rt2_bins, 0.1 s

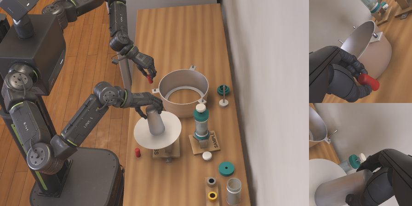R 559 -209 1077, 33 -4 -94, 78 58 24, 40, tips 13 13 104, 18 66 105, 3 67 105, -11 62 102, -23 63 92. L 467 146 912, 24 -1 -97, -90 38 -23, 13, tips 13 -25 104, 20 -52 105, 6 -49 105, -8 -35 48, -18 -34 43. Camera 871 -1217 2223, -20 66 -72, 98 18 -10

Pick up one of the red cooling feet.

0 130 147 128 127 128 133 175 128 128 128 128 128 128 128 128 128 128 128 128 128 128 128 128 128 128 128 128 128 253 128 128 128 128 128 128 128 128 128 128 128 128 128 128 128
